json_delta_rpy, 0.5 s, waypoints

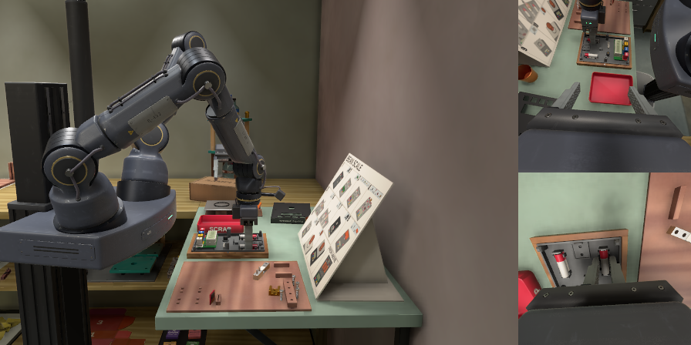R 405 67 20, 0 0 -100, 21 -98 0, 19. L 296 317 159, 14 -69 -71, -98 -20 0, 90. Base. Camera 616 -1023 443, -16 97 -19, 99 17 1

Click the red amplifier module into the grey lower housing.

{"right": {"position": {"x": -2.0, "y": -36.7, "z": 47.8}, "rotation": {"roll": 0.2, "pitch": 0.0, "yaw": 8.3}}, "left": {"position": {"x": -0.2, "y": -0.8, "z": 0.2}}, "base": {"forward": -0.5, "left": 0.2, "turn_left": 0.0}}
